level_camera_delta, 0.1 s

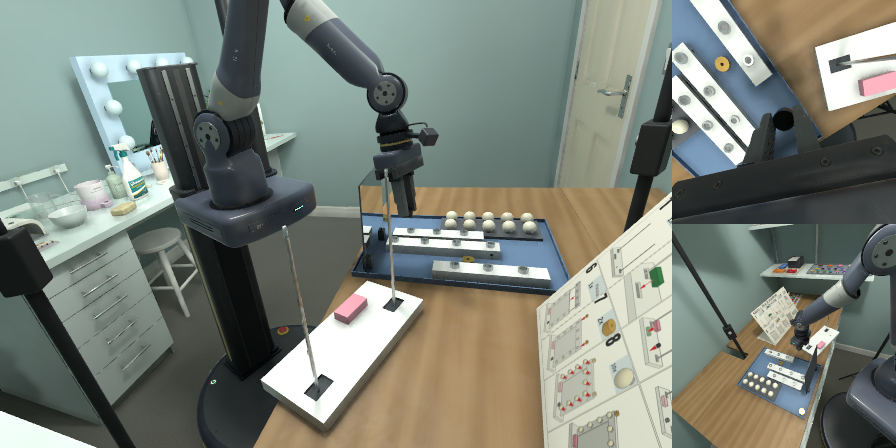R 111 287 650, 10 98 -16, -62 -6 -78, 23. Base. Camera 454, -5 43 90, 99 12 0

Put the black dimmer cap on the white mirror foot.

R448498481499517501477 B500500500
